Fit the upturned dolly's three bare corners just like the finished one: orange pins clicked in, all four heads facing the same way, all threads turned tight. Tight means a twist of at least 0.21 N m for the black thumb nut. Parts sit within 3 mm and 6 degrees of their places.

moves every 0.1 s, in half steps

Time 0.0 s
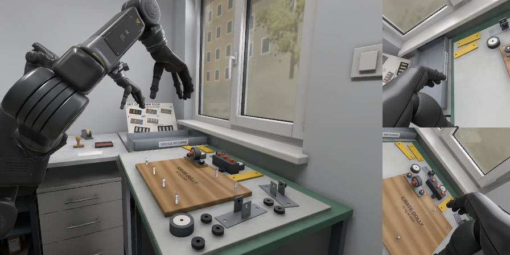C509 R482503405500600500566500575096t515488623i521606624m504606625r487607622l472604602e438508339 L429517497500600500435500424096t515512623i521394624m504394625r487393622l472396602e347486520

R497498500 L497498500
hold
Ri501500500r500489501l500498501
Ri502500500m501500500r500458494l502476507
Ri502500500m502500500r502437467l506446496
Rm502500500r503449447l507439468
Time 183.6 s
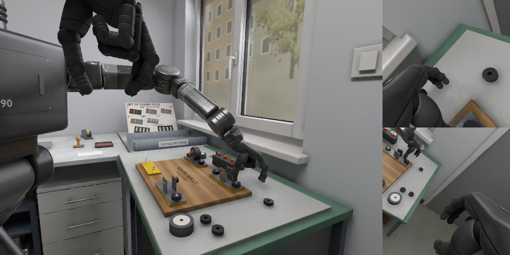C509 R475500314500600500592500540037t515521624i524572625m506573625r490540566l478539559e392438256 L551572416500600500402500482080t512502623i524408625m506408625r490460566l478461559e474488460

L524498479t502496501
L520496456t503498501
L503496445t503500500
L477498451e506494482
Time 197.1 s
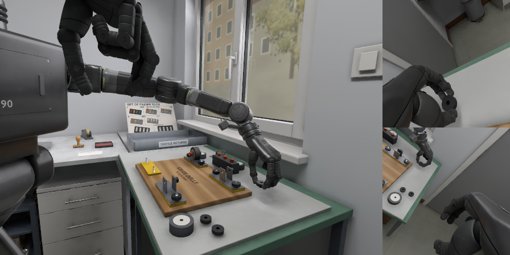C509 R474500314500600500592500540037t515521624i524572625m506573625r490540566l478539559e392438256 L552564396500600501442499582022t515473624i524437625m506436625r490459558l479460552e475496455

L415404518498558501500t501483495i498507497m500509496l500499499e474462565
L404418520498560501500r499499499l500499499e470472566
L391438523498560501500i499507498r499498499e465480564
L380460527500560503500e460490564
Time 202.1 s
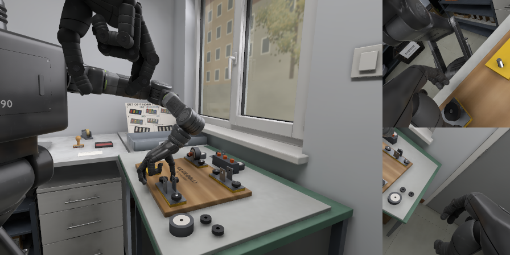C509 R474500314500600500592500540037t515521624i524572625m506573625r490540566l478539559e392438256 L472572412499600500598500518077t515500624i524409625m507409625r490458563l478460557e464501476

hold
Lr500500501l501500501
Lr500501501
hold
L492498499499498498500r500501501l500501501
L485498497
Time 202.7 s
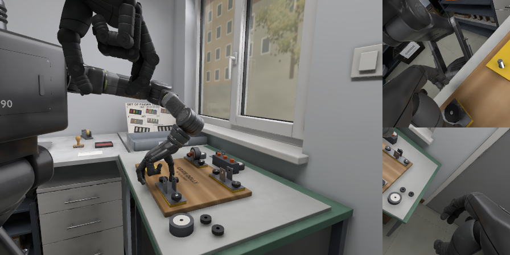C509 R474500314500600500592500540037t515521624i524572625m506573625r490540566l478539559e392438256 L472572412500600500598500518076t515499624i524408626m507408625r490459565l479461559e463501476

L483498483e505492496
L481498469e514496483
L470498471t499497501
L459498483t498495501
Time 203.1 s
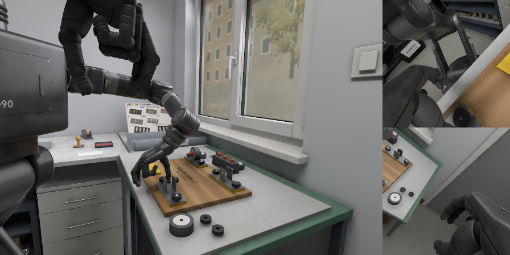C509 R475500314500600500592500540037t515521624i524572625m506573625r490540566l478539559e392439256 L468572407500600500598500519081t515503624i524408626m507408625r490460566l478461560e465500475

L456498507t500494501
L463498527t503492501
L483498541t506493501
L504500544t509497501
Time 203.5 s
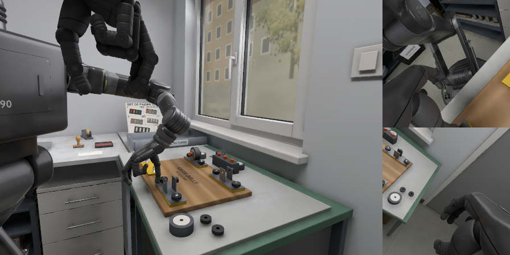C509 R474500314500600500592500540037t515521624i524572625m506573625r490540566l478539559e392439256 L461572410500600499598500518071t509493624i524408626m507408625r490460566l478461560e461500479

L527500535t509502501
L541500517t507506500
L543500495t503509500
L533500474t499510499
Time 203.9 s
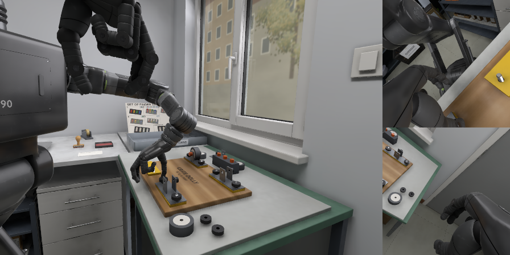C509 R474500315500600500592500540037t515521624i524572625m506573625r490540566l478539559e392439256 L467572415500600500598500519070t522493625i524408626m507408625r490460566l478461560e461500480

L514498461t495509499
L495498457t492506499e522500470
L474498467t491501499
L460496481t491496500
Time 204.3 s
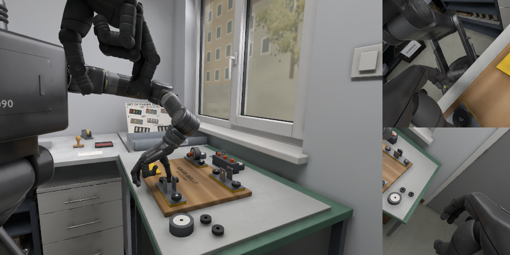C509 R475500315500600500592500540037t515521624i524572625m506573625r490540566l478539559e392438256 L468572408500600500598500519084t518507623i524408626m507408625r490460566l478461560e464500475

L457498505t494493500
L463498524t500493501
L481498540t504494501
L502500546t508496502
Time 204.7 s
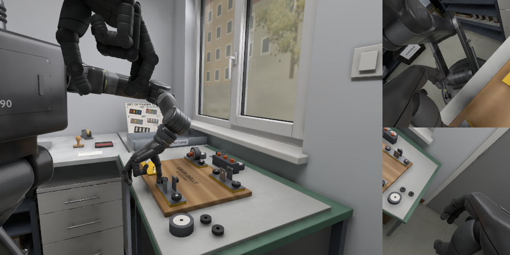C509 R474500314500600500592500540037t515521624i524572625m506573625r490540566l478539559e392438256 L462572410500600499598500518074t504496623i524408626m507408625r490460566l478461560e461500479

L525500539t512500501
L541500520t512507501
L544502496t508512500
L539500475t502514499
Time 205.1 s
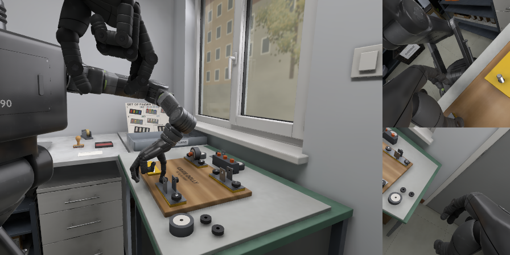C509 R474500315500600500592500540037t515521624i524572625m506573625r490540566l478539559e392438256 L467572415500600500598500519069t522492625i524408626m507408625r490460566l478461560e460500480

L517498462t497512499e527498467
L495498457t493508499
L474498467t492503499
L460498481t491497500
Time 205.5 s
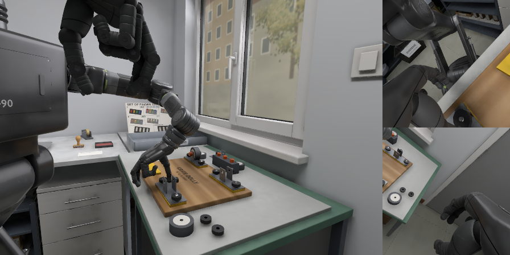C509 R475500314500600500592500540037t515521624i524572625m506573625r490540566l478539559e392438256 L468572408500600500598500519086t519508623i524408626m507408625r490460566l478461560e464500475

L457498505t494493500
L461498525t499492501
L481498540t504492501
L502498546t509495501
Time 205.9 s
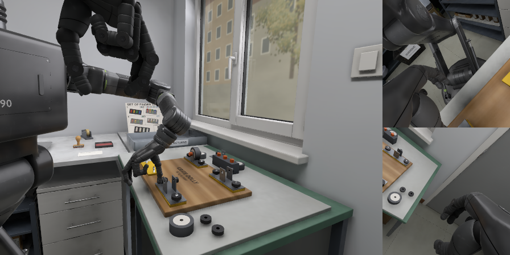C509 R474500314500600500592500540037t515521624i524572625m506573625r490540566l478539559e392438256 L462572410500600499598500517075t502498623i524408626m507408625r490460566l478461560e461500479

L525500539t515498502
L541502523t517507501
L544502499t511512500
L540500479t504516500e525498471
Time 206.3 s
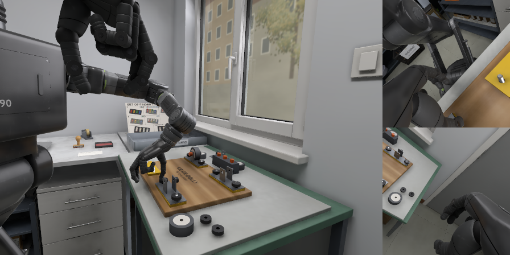C509 R474500315500600500592500540037t515521624i524572625m506573625r490540566l478539559e392438256 L467572415500600500598500519068t522491624i524408626m507408625r490460566l478461560e460500480

L530498480t498513499
L522498489502500499500t495509499
L510498499t494501500
Lt495497501
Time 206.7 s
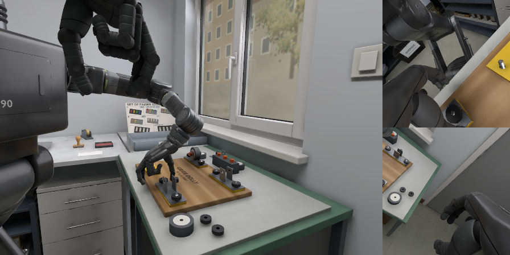C509 R475500314500600500592500540037t515521624i524572625m506573625r490540566l478539559e392438256 L472572412500600500598500519081t519504624i524408626m507408625r490460566l478461560e464500476

Lt496495501
hold
Lt499498500
L493498498
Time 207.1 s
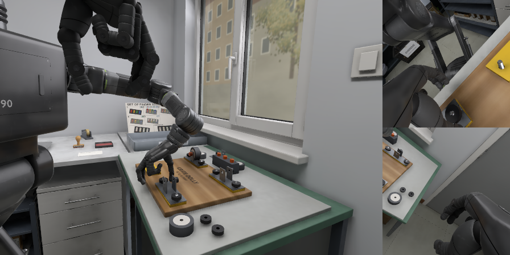C509 R474500314500600500592500540037t515521624i524572625m506573625r490540566l478539559e392438256 L472572412500600500598500519076t515499625i524408626m507408625r490460566l478461560e463500476

L488498495498500501500
L484498482
L481498469
L470498471t498497500
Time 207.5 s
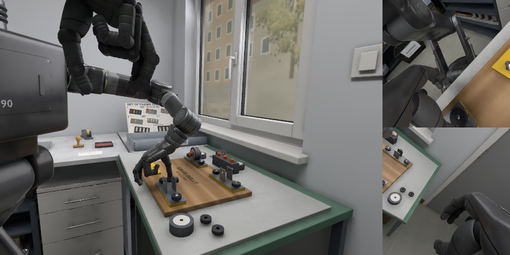C509 R474500315500600500592500540037t515521624i524572625m506573625r490540566l478539559e392438256 L470572409500600500598500519081t517503624i524408626m507408625r490460566l478461560e464500475

L459498483t498494501
L457498505t499492501
L461498525t502491501
L481498540501500502500t506492501
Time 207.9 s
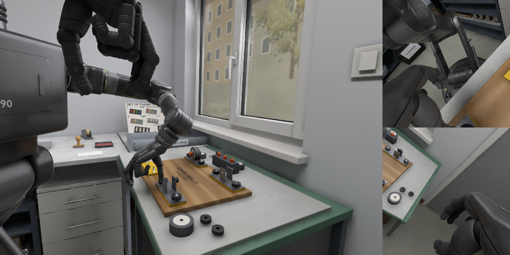C509 R474500314500600500592500540037t515521624i524572625m506573625r490540566l478539559e392438256 L462572408500600499598500518076t506499624i524408626m507408625r490460566l478461560e462501478

L502500546t510495501
L526502536t512501501e490490513
L538502520t509506500e505492496
L543500495t506509500
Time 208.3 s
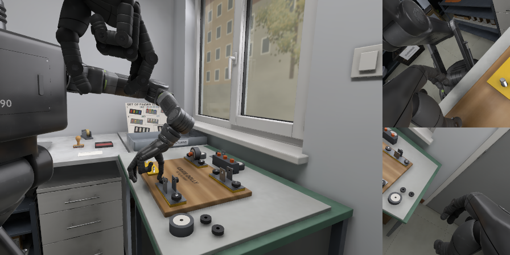C509 R474500315500600500592500540037t515521624i524572625m506573625r490540566l478539559e392438256 L465572415499600500598501518066t519489625i524408626m507408625r490460566l478461560e460499480

L535498473t501511500
L516498460t498508499
L493498458t493506499
L473498468t492502500
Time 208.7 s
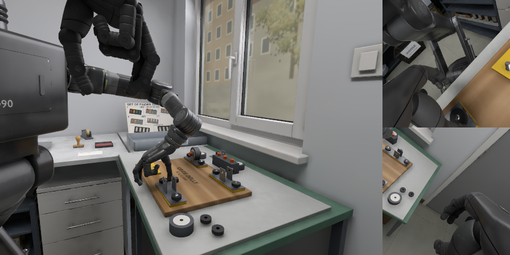C509 R475500315500600500592500540037t515521624i524572625m506573625r490540566l478539559e392438256 L470572409499600500598501519082t524504624i524408626m507408625r490460566l478461560e464500475

L460498479t490497500
L463496484t490492501
L468496488t491486501
L467498507t497486501
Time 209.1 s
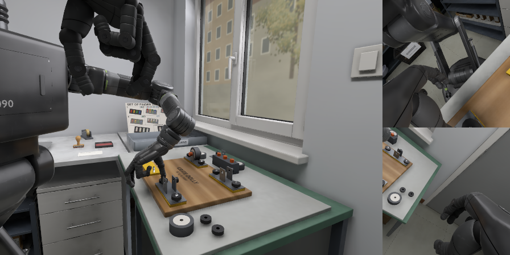C509 R475500314500600500592500540037t515521624i524572625m506573625r490540566l478539559e392438256 L464572406500600500598500518080t512502624i524408626m507408625r490460566l478461560e465501474

L468500533t500494500
L483500551t503500501e470488539
L509500553e475488532
L535498541t503502500e489490515
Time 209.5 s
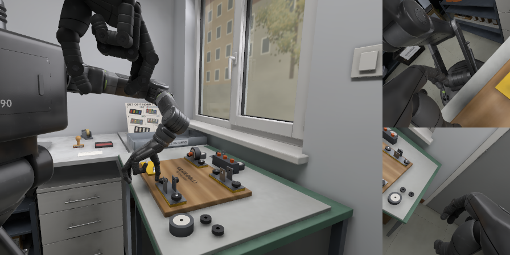C509 R474500315500600500592500540037t515521624i524572625m506573625r490540566l478539559e392438256 L461572414500600500598500518074t514497625i524408626m507408625r490460566l478461560e459499481

L551498519
L552498490
L542498466
L523498472
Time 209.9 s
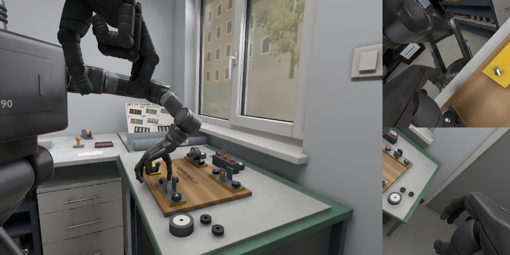C509 R474500315500600500592500540037t515521624i524572625m506573625r490540566l478539559e392438256 L471572414499600500598501518076t515499624i524408626m507408625r490460566l478461560e463500478

L508498488
hold
hold
hold
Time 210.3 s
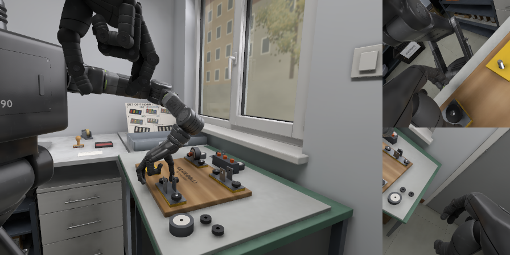C509 R474500314500600500592500540037t515521624i524572625m506573625r490540566l478539559e392438256 L472572412499600500598501518076t515499624i524408626m507408625r490460566l478461560e464500476

hold
L504500502t500493500i500505500m500506500
L510500502t500487500i500511500m500511500
L514500504t500487500i500511500m500512500
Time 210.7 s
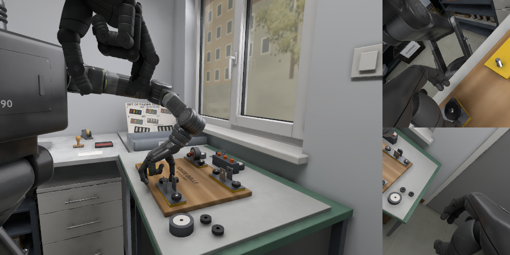C509 R474500314500600500592500540037t515521624i524572625m506573625r490540566l478539559e392438256 L473572412499600500598501518060t515490624i524415626m507416625r490460566l478461560e464500476

L515500503499500498500t500488500i500511500m500512500
L515500503t500499500i500504500m500504500
L513500502502496499500t500496500i499503500m500502500l501499499
L507500502502472499500t500501500i500503500m500502500l501500500
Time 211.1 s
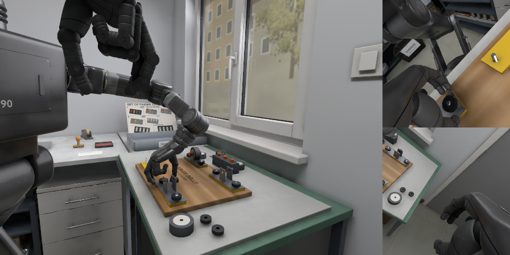C509 R474500314500600500592500540037t515521624i524572625m506573625r490540566l478539559e392438256 L477573413500600500598500521046t515484624i524422626m507423625r490460566l479461559e464500475

L503498500500444500500t500497500i500505500m500505500e472492538
L498498501497430500500t500496500i500505500
L498498501499432498500
L497498500500456500500t500495499i500503499m500503499l500500499
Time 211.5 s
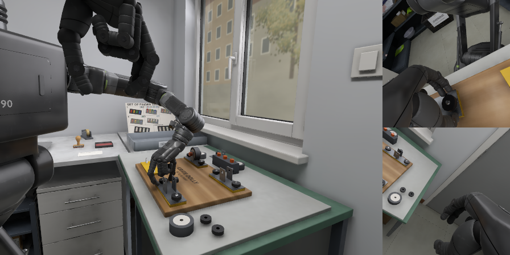C509 R474500315500600500592500540037t515521624i524572625m506573625r490540566l478539559e392438256 L477573413500600500578500563037t515480624i524427626m506428625r490460566l479461560e458499483

Lt500499500i500501500m499500500l500499500
Lm500499500
Li500499500m500499500
Lt500499500i500503500m500503500
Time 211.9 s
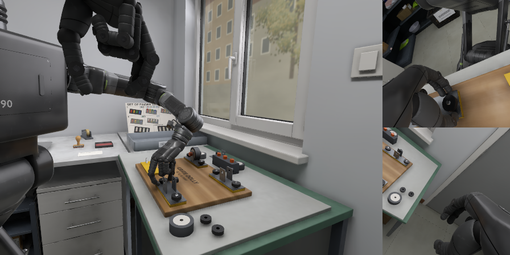C509 R474500314500600500592500540037t515521624i524572625m506573625r490540566l478539559e392438256 L477573413500600500576500565037t515479624i524428625m506428625r490460566l479460560e456499485

Lt500493500i500508500m500509500
Lt500488500i500511500m500511500
L500498500i500505500m500505500l500501500
L500498500t500499500i500502500m500502500
Lt501487496i499507498m500506497r500500499l500500499
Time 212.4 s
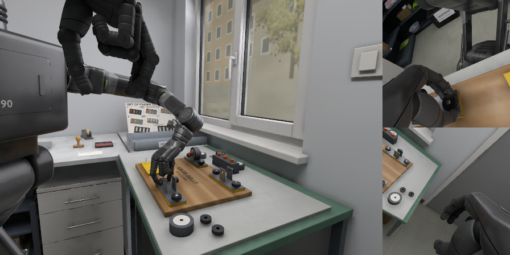C509 R474500315500600500592500540037t515521624i524572625m506573625r490540566l478539559e392438256 L477573413500600500576500565024t515474625i524435626m506435626r490460566l479461560e456499485

L499498498500504500500t503474490i498514495m499513494r500500497l501500497
L500498500500524500500t504464485i497519493m499517492
L498498501500544500500t504466485i497518493r500500497l501499497
L497498500500556500500t504465485i497520492m500517492r500500497l501499497e534498463
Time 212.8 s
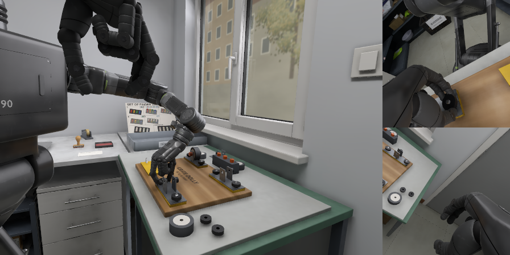C509 R474500314500600500592500540037t515521624i524572625m506573625r490540566l478539559e392438256 L477573413500600500585500552020t516472624i524436626m506438625r490460563l479461557e459500482

L498498501500560500500
L497498503500562500500t500466485i497521492m500515493r500500497l500500498
L497498505502560499500
L497498505502560499500t497466485m499513494r500499497l500500498
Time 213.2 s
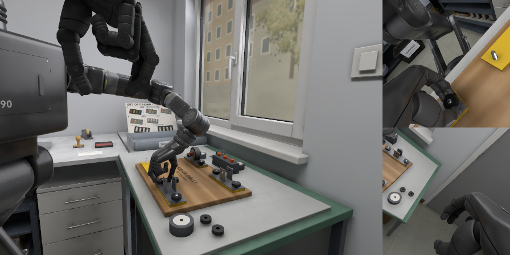C509 R474500314500600500592500540037t515521624i524572625m506573625r490540566l478539559e392439256 L477573412500600499599500513019t521472624i524435626m506440624r490460559l479460554e465500474

L498498507501558502500e524494463
L500498506501538502500t494466485r500499498l500499498
L500498506t492467486m500511495r500499498
hold
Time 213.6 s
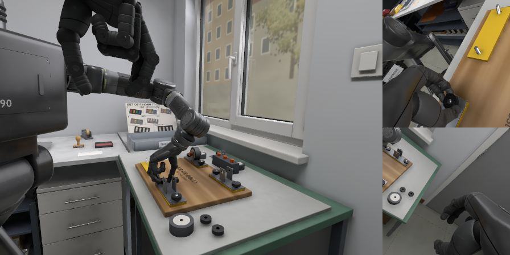C509 R474500314500600500592500540037t515521624i524572625m506573625r490540566l478539559e392438256 L477573412499600500599501486018t523471624i524436626m505441624r490459557l478459552e468500469

Lt490469487r499499499l500499499
Lt493476492i497515495m500508496r500499500
Lt497492498i499505499m500503499
Lt500501500i500499500m500499500r500501500l500501501
Lt500501500r500501500
Lt499502500i500499500m501498500
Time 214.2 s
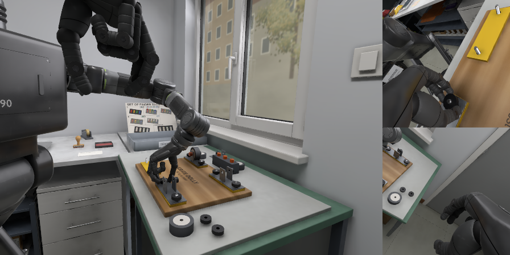C509 R474500314500600500592500540037t515521624i524572625m506573625r490540566l478539559e392438256 L477573412499600500599501486022t524473624i524433626m504439625r490459556l478459552e468500469

Lt499502500i500498500m501497500
Lt498505500i500495500m501492500r500500502l501500501
Lt495507500i500493499m501487500
Lt494505500i500495499m502488500r500501505l501501505
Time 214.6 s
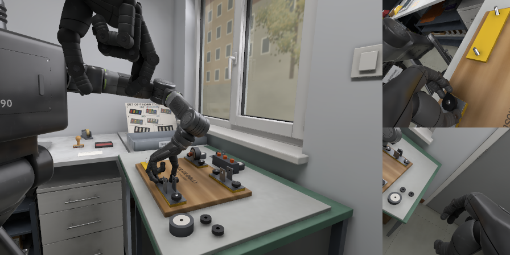C509 R474500314500600500592500540037t515521624i524572625m506573625r490540566l478539559e392438256 L477573413499600500599501486035t520478624i524428625m505429625r490459558l478459553e468499469

Lt494502501i499498500m501494501
Lt496500500m501500500l500501503
Lm500502500r500500502l500500502
Lr500500502l500500502
Lr500500502
Lr500500502l500500502
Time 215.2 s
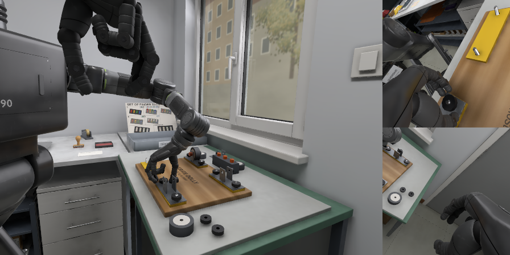C509 R474500314500600500592500540037t515521624i524572625m506573625r490540566l478539559e392438256 L477573413499600500599501486037t515479624i523427626m506427625r490460564l478461558e468499469

L498498501500496500500i500501499m500499500r500500502
L498498501500474500500t500496500i500503499m500501500
L499498498500450500500t499500500i500501500
L498498501499438498500t500496500i500502500m500502500
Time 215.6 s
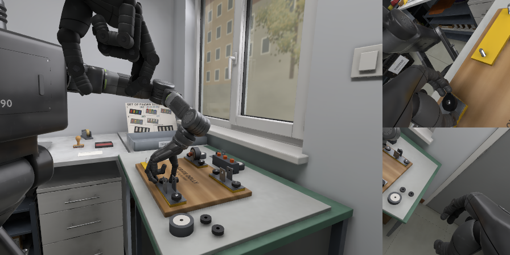C509 R474500314500600500592500540037t515521624i524572625m506573625r490540566l478539559e392438256 L477573413499600500600501503034t515477624i523429625m506427625r490460565l478461559e466500472

L498498501499440498500t500502500i500499500m500500501
L498498501500462500500i500499500
hold
L499498498500498500500
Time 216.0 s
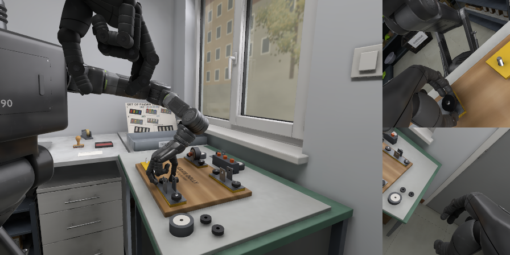C509 R474500315500600500592500540037t515521624i524572625m506573625r490540566l478539559e392438256 L477573413500600500595500531036t515479624i523428625m506427626r490460565l478461559e462501477

hold
Lt500498500i500502500m500504499
Lt500492500i500508500m500509499
Lt500489500i500511500m500511499
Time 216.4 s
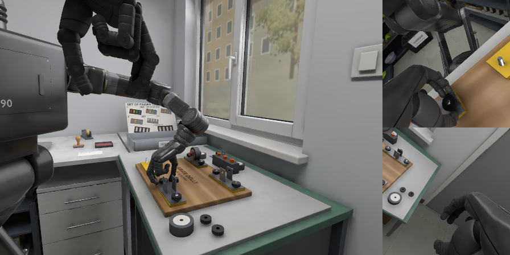C509 R474500314500600500592500540037t515521624i524572625m506573625r490540566l478539559e392438256 L477573413500600500595500532031t515477624i523430625m506431625r490460565l478461559e462501477

L499498498t500497500i500501500m500501500
Lt501488497i499503499m500503498r500500499l501500498
Lt502477492i499508497m499509496r500500497
Lt503470488i498513495m499513494l501500497
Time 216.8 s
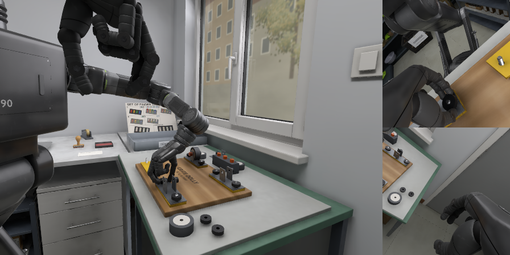C509 R475500314500600500592500540037t515521624i524572625m506573625r490540566l478539559e392438256 L477573413500600500595500532022t515472624i523435625m506435624r490460564l479461558e462501477

Lt503469487i498514495m499513494r500500497
L496498498500502500500i498514495r500500497l500500498
L494496500500522500500t504467486i498517494m500515494l500500498e512492487
L494496500500546500500r500500497l500499498
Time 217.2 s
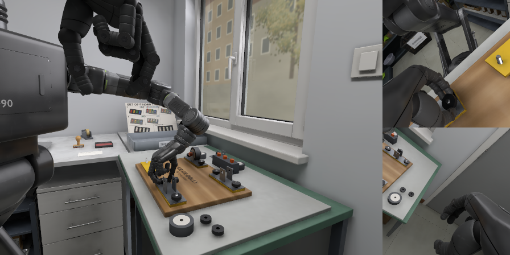C509 R475500315500600500592500540037t515521624i524572625m506573625r490540566l478539559e392438256 L477573413500600500596500526020t515471624i523435625m505437624r491460561l479460555e463500476

L496498501500558500500l501499498
L497498503500560500500r500499497l500499498
L497498503500562500500
L497498505503562500500t495467486i499519494m500511496l500500498e522492465
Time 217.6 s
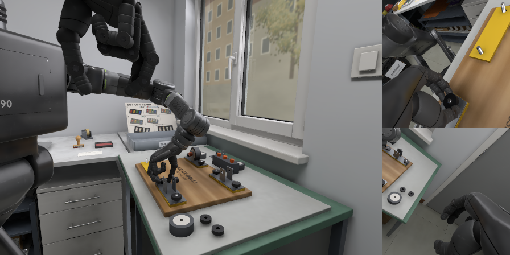C509 R474500314500600500592500540037t515521624i524572625m506573625r490540566l478539559e392438256 L477573412500600499599500486019t524470624i522434625m506440623r491459558l479459553e468500469

L498498507503562500500m500509496r499499499l500499498
L499498508502558499500t490468486
L499498508500538500500
L499498508500518500500t487469486i497519493m501509495r500499499
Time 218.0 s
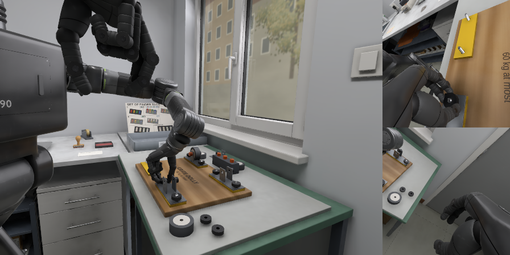C509 R474500314500600500592500540037t515521624i524572625m506573625r490540566l478539559e392438256 L477573412500600499588499452017t526469623i524434625m505441623r490459557l478458551e471499464

hold
Lt486469486r500498499
Lt491476490i498514495m501507497r500499500
Lt495492498i500505499m500502499r500501500
Lt500501500i500499500m500499500
Li500499500r500501500
Lt499502500i500498500m500498500
Lt499502500i500498500m500497500
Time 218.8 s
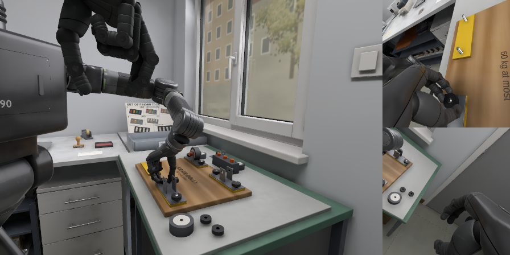C509 R474500314500600500592500540037t515521624i524572625m506573625r490540566l478539559e392438256 L477573412500600499587499450020t527471624i524432625m504440623r490458556l478458551e471499463

Lt497506500i500495500m501491501r500500502l500501501
Lt493508500i500494500m501486501r500501504
Lt492506500i500497500m502486501l500502505
Lt493503501m502494501r500501506l500501504
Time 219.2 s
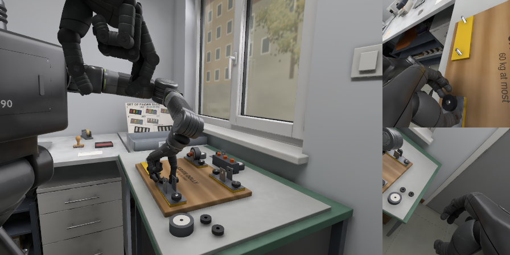C509 R474500315500600500592500540037t515521624i524572625m506573625r490540566l478539559e392438256 L477573413500600499586500450037t521479624i524426625m505427624r490459559l478460553e471499464

Lt495501501m501500501l501502504
Lr500500504l501501503
Lr500500502l501501503
Lr500500502
